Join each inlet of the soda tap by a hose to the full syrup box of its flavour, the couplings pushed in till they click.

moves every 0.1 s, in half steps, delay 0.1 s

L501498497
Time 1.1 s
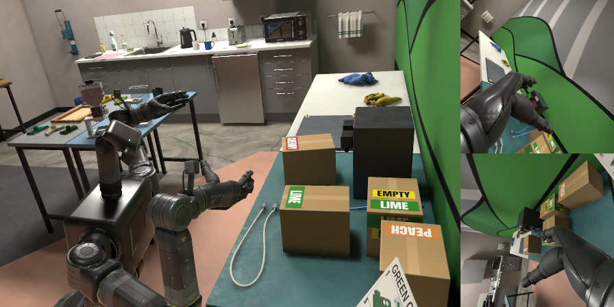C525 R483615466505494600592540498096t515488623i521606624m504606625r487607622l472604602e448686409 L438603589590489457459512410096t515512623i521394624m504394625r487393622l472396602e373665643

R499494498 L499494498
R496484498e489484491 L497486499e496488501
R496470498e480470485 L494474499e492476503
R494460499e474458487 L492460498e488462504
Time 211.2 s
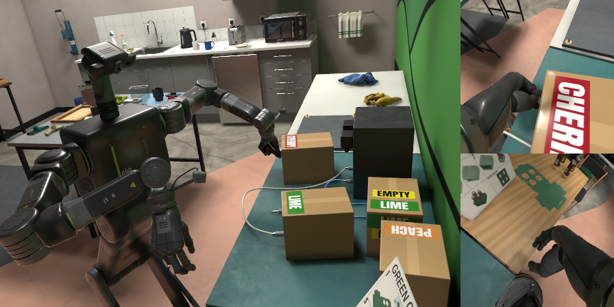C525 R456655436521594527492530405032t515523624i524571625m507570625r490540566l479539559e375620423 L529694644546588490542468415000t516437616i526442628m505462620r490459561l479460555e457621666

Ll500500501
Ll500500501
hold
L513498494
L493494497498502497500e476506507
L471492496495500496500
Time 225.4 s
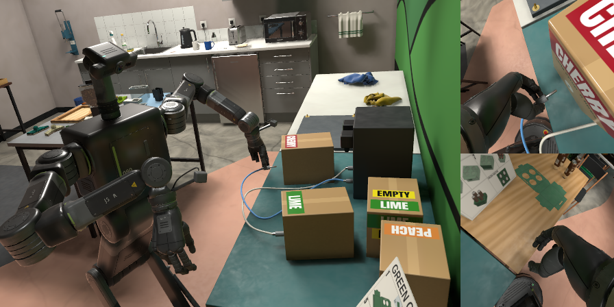C525 R456655436521594527492530405032t515523624i524571625m507570625r490540566l479539559e375620423 L512705641511589455488457411012t516467624i524439625m507440625r490457556l478458551e441613669

L499498498
hold
L506498498500504500500
L519498496501510502500
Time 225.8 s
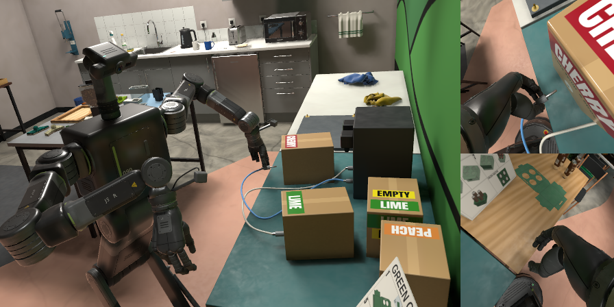C525 R457655436521594527492530405032t515523624i524571625m507570625r490540566l479539559e375620423 L512705641511589455487456411012t516467624i524439625m507440625r490457556l478458551e441613669

L525498495501512502500
L524498496499512503500
L515498497501508502500
hold
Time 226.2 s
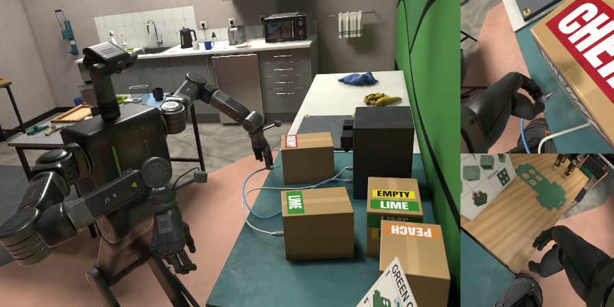C525 R457655436521594527492530405032t515523624i524571625m507570625r490540566l479539559e375620423 L516705640507589454481456412012t516467624i524439625m507440625r490457556l478458551e445613669

hold
hold
hold
L502498499
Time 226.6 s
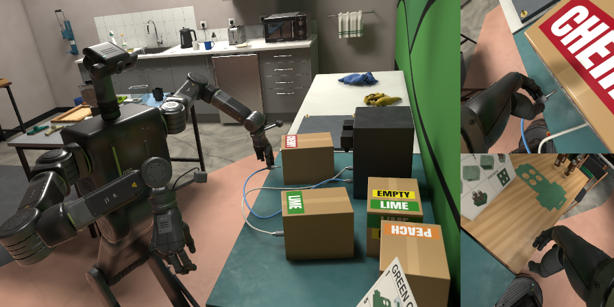C525 R456655436521594527492530405032t515523624i524571625m507570625r490540566l479539559e375620423 L517705640506589455480457412012t515467624i524439625m507440625r490457556l478458551e446613669

L506498498e504508499
L509498496e503510501
L509496496e511504498
L509498496e509500499
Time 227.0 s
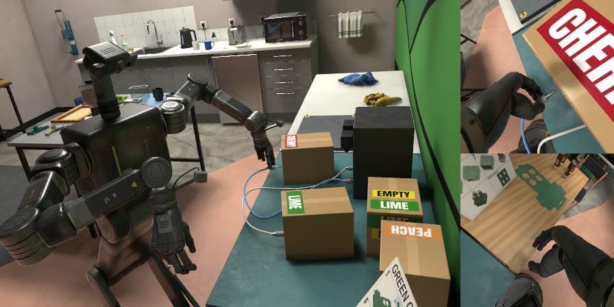C525 R457655436521594527492530405032t515523624i524571625m507570625r490540566l479539559e375620423 L518705640506589455480457412012t515467624i524439625m507440625r490457556l478458551e446614669

L509496496e511502498
L509498496
L509498499
L508496497
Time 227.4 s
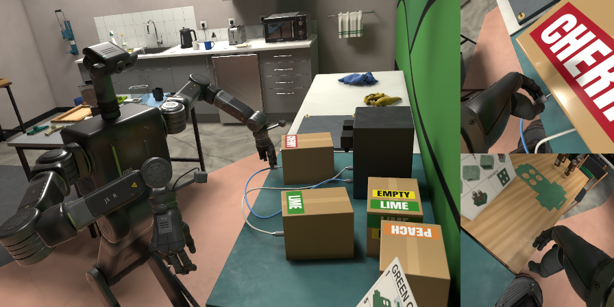C525 R457655436521594527492530405032t515523624i524571625m507570625r490540566l479539559e375620423 L520705640506589455480457412012t515467624i524439625m507440625r490457556l478458551e448614668

L505496497
hold
L499498498
hold
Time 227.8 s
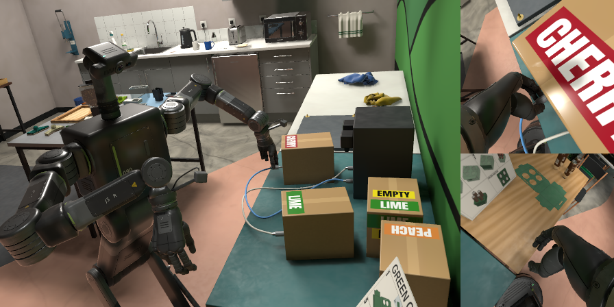C525 R457655436521594527492530405032t515523624i524571625m507570625r490540566l479539559e375620423 L521705640506589455480457412012t515467624i524439625m507440625r490457556l478458551e449614668

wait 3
L501498497
hold
hold
Lt500477491m499512494
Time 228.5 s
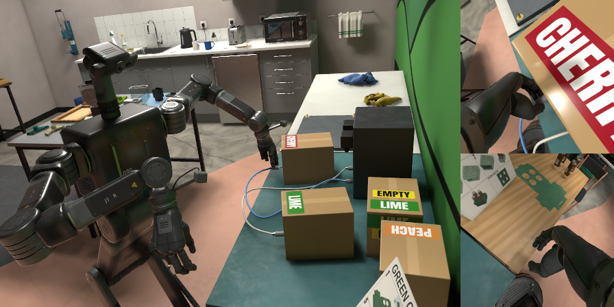C525 R457655436521594527492530405032t515523624i524571625m507570625r490540566l479539559e375620423 L521705639506589455480457412012t515467624i524439625m507440625r490457556l478458551e450614668

L503496498t502467485i498515494m498517491
L511496498498500501500t502466484i497516494
L517496496t502465483i497517493m500518490
L517496496m502517491
L514496493
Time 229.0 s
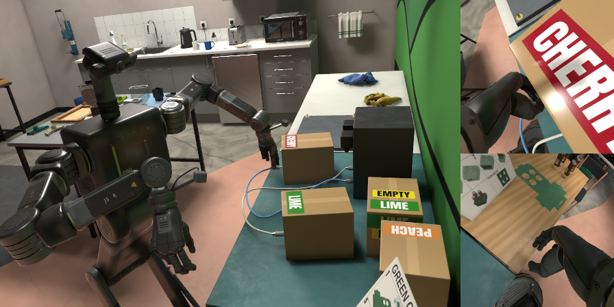C525 R456655436521594527492530405032t515523624i524571625m507570625r490540566l479539559e375620423 L523705640505589454481456412011t515466624i523440625m508441625r490457556l478458551e451614668

L510496493
Lt504465483
hold
hold
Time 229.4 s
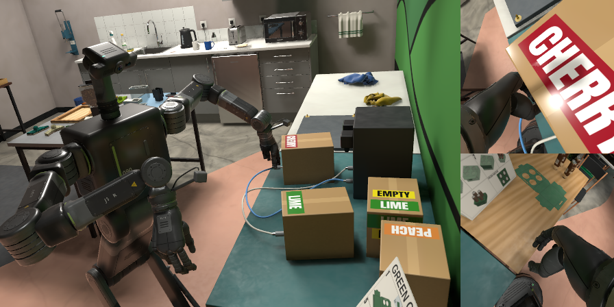C525 R456655436521594527492529405032t515523624i524571625m507570625r490540566l479539559e375620423 L524705639505589454481456412011t513466624i523440625m502441624r490457556l478458551e452615667

hold
L508496494
L510494493
L512494492
L512494492
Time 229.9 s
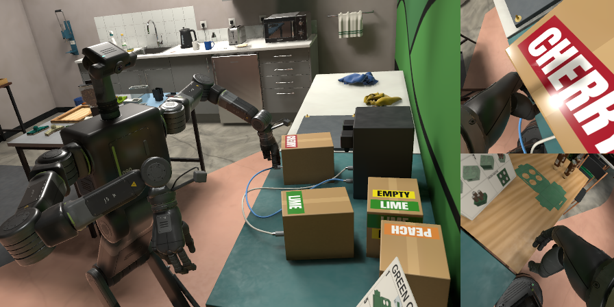C525 R456655436521594527492529405032t515523624i524571625m507570625r490540566l479539559e375620423 L524704639505589455481456412011t513466624i523440625m502441624r490457556l478458551e453615667

hold
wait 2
L512494492
L516494491
L519492489501502497500
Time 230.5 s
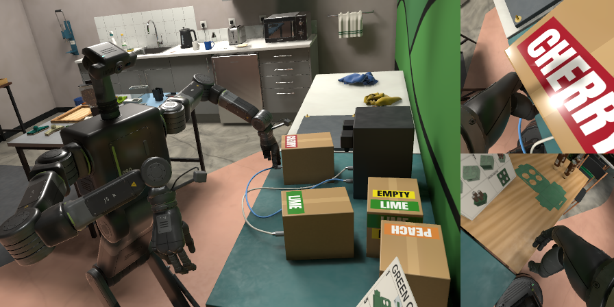C525 R456655436521594527492529405032t515523624i524571625m507570625r490540566l479539559e375620423 L524704639505589455482456412011t513466624i523440625m502441624r490457556l478458551e453615667

L518492487
L518492487
L520494486
L520494486
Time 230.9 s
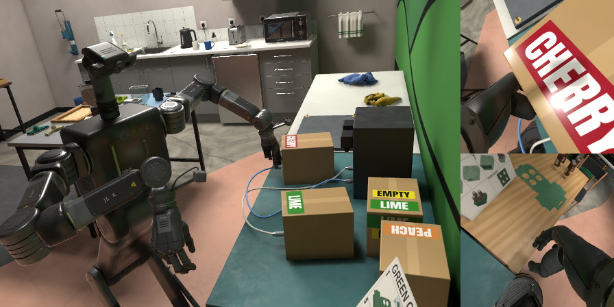C525 R456655436521594527492529405032t515523624i524571625m507570625r490540566l479539559e375620423 L525704639504589455482457412010t511465624i523440624m502441625r490457556l478458551e454615667

L518496487
L516496489
L516494489
L515494487i498517493m503518490
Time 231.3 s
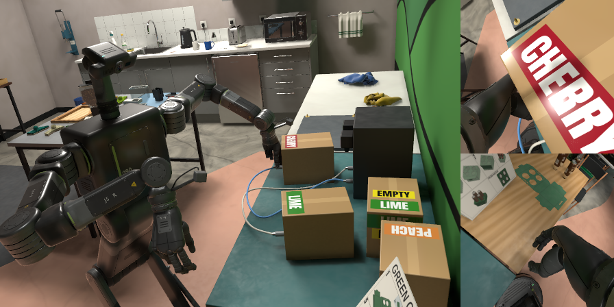C525 R456655436521594527492529405032t515523624i524571625m507570625r490540566l479539559e375620423 L527704639505589455481457412009t511465624i523440624m502441625r490457556l478458551e455615666

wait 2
L514496488
L517496486
hold
L519496485
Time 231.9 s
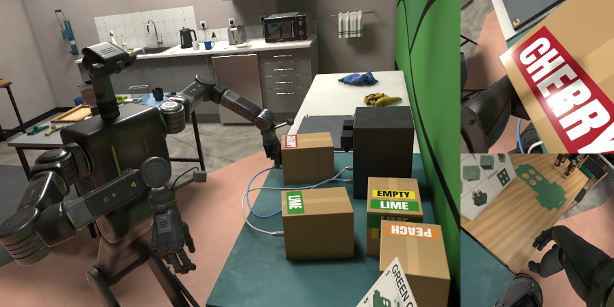C525 R456655436521594527492529405032t515523624i524571625m507570625r490540566l479539559e375620423 L527704639505589456482457412009t511465623i523441624m500441625r490457556l478458551e456615666

L520496486
Lt509465483i498516494m505516492
L520496486
hold
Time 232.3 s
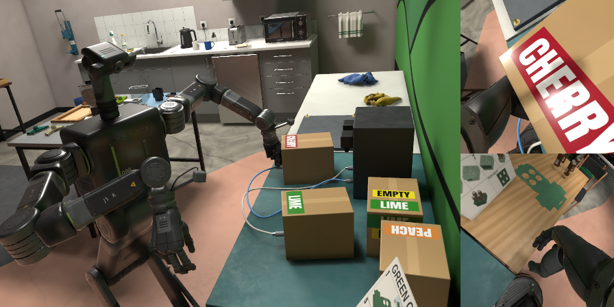C525 R456655436521594527492530405032t515523624i524571625m507570625r490540566l479539559e375620423 L527704639505589456482457411009t511465623i522441624m502441625r490457556l478458551e456615666

L519496485t508467484i499516494
hold
hold
L505498494499502498500
L508496490498504497500
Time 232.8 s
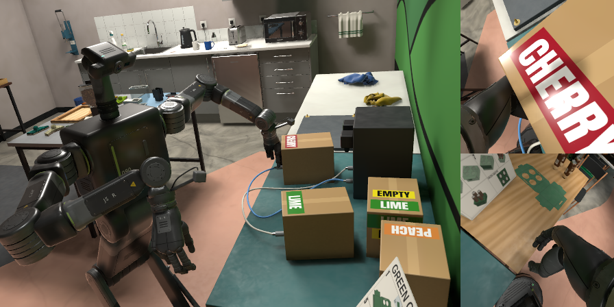C525 R456655436521594527492529405032t515523624i524571625m507570625r490540566l479539559e375620423 L527704639505590456483457411009t511464623i522441625m508441625r490457556l478458551e457615666

L505496489
L503494491
hold
L503496491
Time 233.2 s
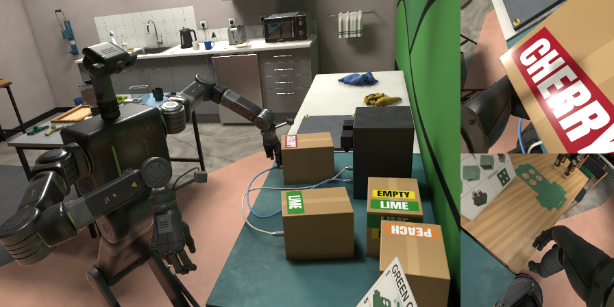C525 R457655436521594527492529405032t515523624i524571625m507570625r490540566l479539559e375620423 L527704639505589455482457412008t513464623i523440625m508441625r490457556l478458551e455615666

hold
hold
Lt504474488i498514494m497516491
L503500491t504481491i499510496m497513493r500500501l501500501
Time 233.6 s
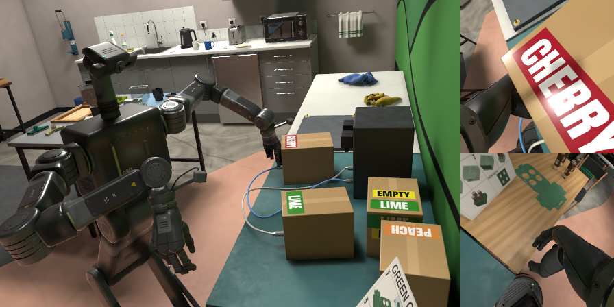C525 R456655436521594527492530405032t515523624i524571625m507570625r490540566l479539559e375620423 L527703639505589455481457412003t514459622i523442625m508440626r490457556l478458551e455614667

L499502491t503487495i500507497m498511495r500500502
L494502492t502492497i500504498m499508496l501501502
L494502492t501498499i500501499m500505498r500501503l500501502
Lt501501500i500499500m499503498r500501503l500501503
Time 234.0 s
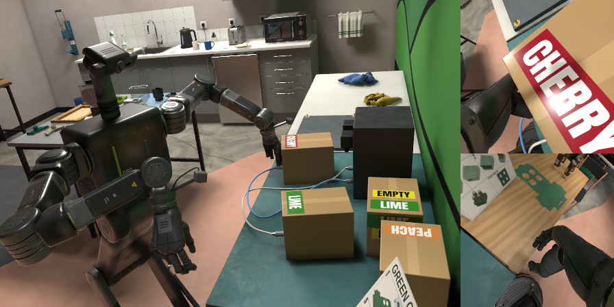C525 R457655436521594527492529405032t515523624i524571625m507570625r490540566l479539559e375620423 L527703639506589455481457412003t515459622i523442624m507440625r490458557l479459552e454614667

Lr500501503l500501503
Lr500501503
Li500501500m500504499l501501502
L494502492
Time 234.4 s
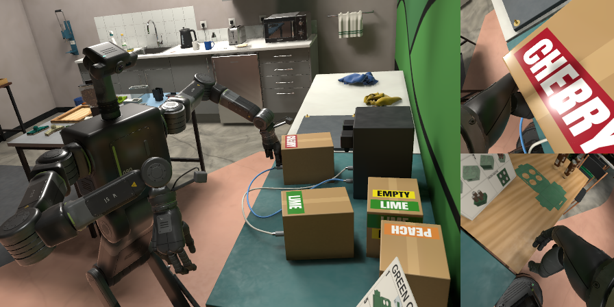C525 R456655436521594527492530405032t515523624i524571625m507570625r490540566l479539559e375620423 L527703639506589455481457412004t516460622i523441624m506440625r490459561l478460555e454614667

L493502493
hold
hold
hold
L499498498500500500500t498500501
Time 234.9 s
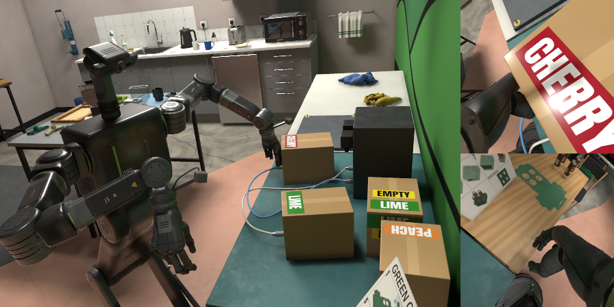C525 R457655436521594527492530405032t515523624i524571625m507570625r490540566l479539559e375620423 L526703639506589455480457412005t517460622i523440625m506440625r490459562l479461557e453614667

hold
Lt499499500
Li500501500m500504499
L499498498
hold
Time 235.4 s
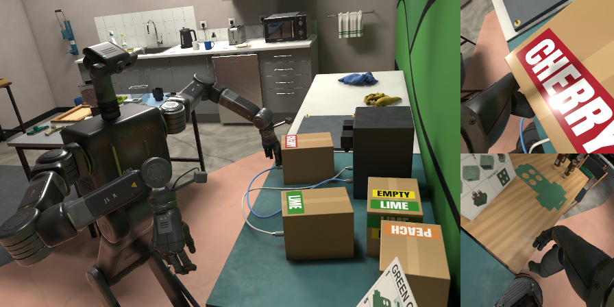C525 R456655436521594527492530405032t515523624i524571625m507570625r490540566l479539559e375620423 L526703639506589455480457412004t516460623i523441625m506441625r490459562l479461557e453614667

hold
hold
hold
L499498498
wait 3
Lt499499500m500502499r500500501
Lt499505501i500495501m500497500r500500502l500500501
Lt499513501i500490501m500490500l500500502
Lt499517501i500488500m500487500r500500502
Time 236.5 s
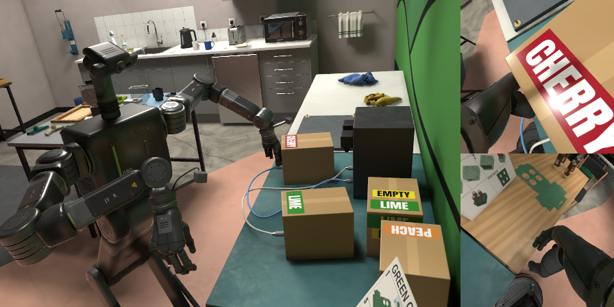C525 R457655436521594527492530405032t515523624i524571625m507570625r490540566l479539559e375620423 L526703640506589455480457412012t516465624i523437625m506439625r490460564l479461558e453614667

Li500491500r500500502l500500502
hold
hold
hold
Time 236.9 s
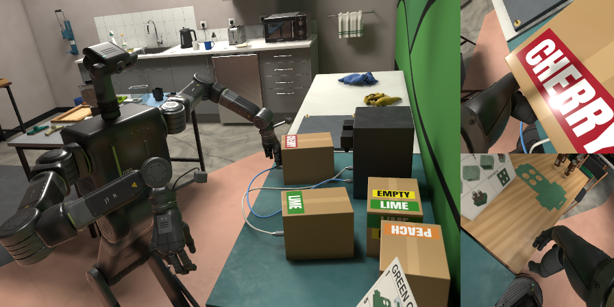C525 R457655436521594527492530405032t515523624i524571625m507570625r490540566l479539559e375620423 L526703640506589455480457412034t515477624i523429625m507429625r490460566l479461559e453614667

L497490499
L486474505
L475454510
L466430514
L463412513e440484508
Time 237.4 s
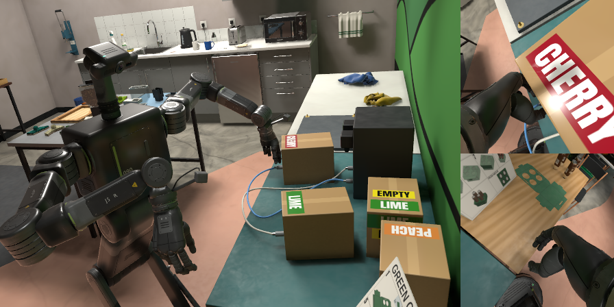C525 R457655436521594527492530405032t515523624i524571625m507570625r490540566l479539559e375620423 L523696641506589455481457412034t515478624i523428625m507429625r490459566l479461559e446611669

L465412509e443488505
L467420506e452484501
L473434504e461486500
L481452501e473492499
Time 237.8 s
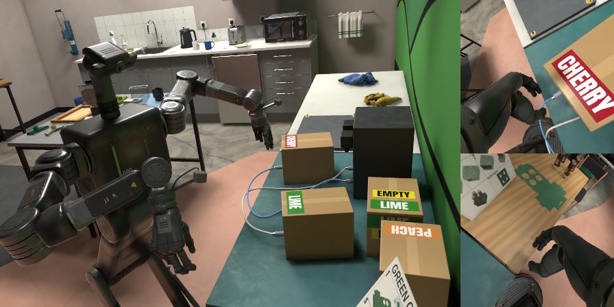C525 R456655436521594527492530405032t515523624i524571625m507570625r490540566l479539559e375620423 L517681644506589455480457412034t515478624i523428625m507429625r490459566l479461559e437608670

L492474498
hold
hold
hold
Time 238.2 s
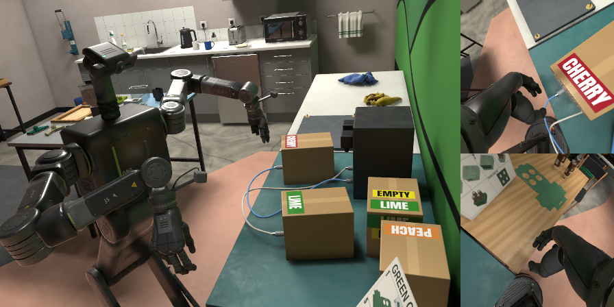C525 R456655436521594527492530405032t515523624i524571625m507570625r490540566l479539559e375620423 L514674644506589455480457412034t515478624i523428625m507429625r490459566l479461559e433607669

hold
hold
hold
hold
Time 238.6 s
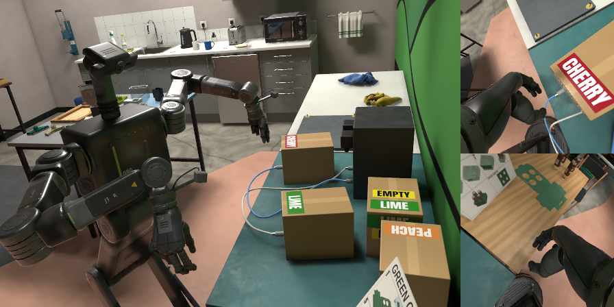C525 R457655436521594527492530405032t515523624i524571625m507570625r490540566l479539559e375620423 L514674644506589455480457412034t515478624i523428625m507429625r490459566l479461559e433607669

hold
hold
hold
hold
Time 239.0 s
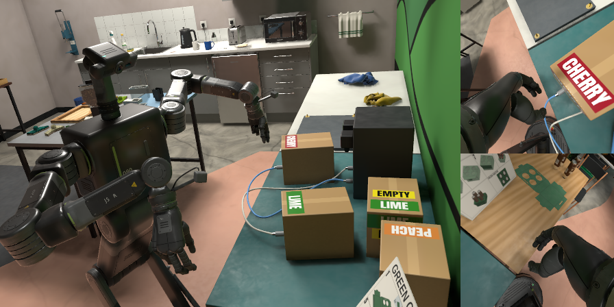C525 R456655436521594527492530405032t515523624i524571625m507570625r490540566l479539559e375620423 L514674644506589455480457412034t515478624i523428625m507429625r490459566l479461559e433607669

done
